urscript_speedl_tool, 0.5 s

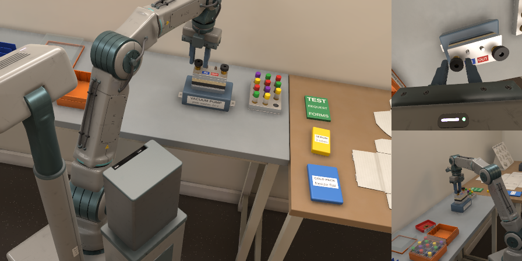R 80 780 1095, 0 100 -1, 95 0 -32, 34. Base. Camera 931, 6 70 71, 100 -9 0

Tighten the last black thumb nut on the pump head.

speedl(in_tool([0.000, -0.001, 0.000, 0.00, -0.01, -2.24]), a=5)
rq_move(177)
set_base([0.000, 0.000, 0.000])
